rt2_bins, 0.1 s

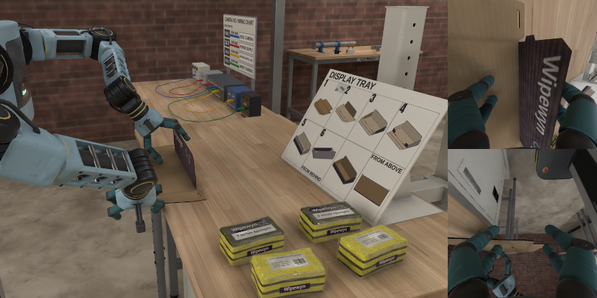R 336 -180 5, 2 71 -70, -100 2 0, 70, tips 18 -43 131, 19 43 131, -19 43 131, -19 -43 131. L 474 74 47, 60 -1 -80, 80 -3 60, 89, tips 18 53 131, 19 -52 131, -19 -51 131, -19 53 131. Base. Camera 277 -1018 460, 30 89 -36, 95 -32 -1

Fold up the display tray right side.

0 128 130 134 128 128 128 96 128 128 128 128 128 128 128 128 128 128 128 128 128 128 128 128 128 128 32 128 128 128 128 128 128 128 128 128 128 128 128 128 128 128
